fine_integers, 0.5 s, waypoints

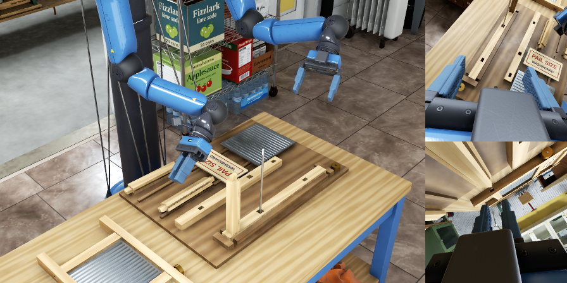R 441 -339 102, 9 -84 -53, 92 -13 37, 20. L 611 66 261, 20 -77 -60, -97 -25 1, 94. Base. Camera 1328 -1192 1055, -55 62 -56, 75 66 -1
44128,-33930,10176,17914,12637,-5810,1990,61084,6619,26128,19055,-14684,9457,9400,0,0,0

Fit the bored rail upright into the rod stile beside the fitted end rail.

41915,-33601,8563,16964,11955,-5517,4505,61074,6640,26154,19056,-14685,9459,9400,-2,12,2
